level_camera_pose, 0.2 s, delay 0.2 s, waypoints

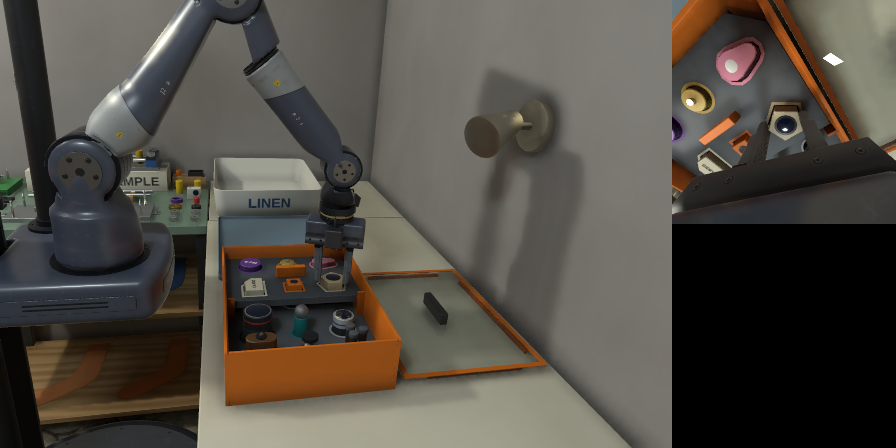R 22 443 869, -1 100 0, 100 1 -10, 44. Base. Camera 533, 2 36 93, 100 -7 0
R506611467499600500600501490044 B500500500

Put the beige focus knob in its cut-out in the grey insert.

R505612467499600500600501491033 B500501499
